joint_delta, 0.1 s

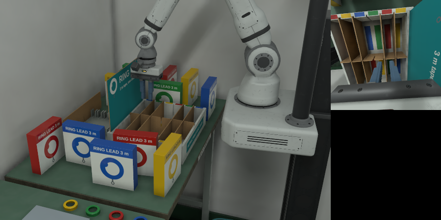R joints -5 23 128 0 30 -78, 464 37 172, 0 0 -100, 99 -11 1, 18. Torso joints 579. Base. Camera 98 1380 772, 19 -88 -43, -98 -22 1

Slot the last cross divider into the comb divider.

R503446445501612496500 B500500500
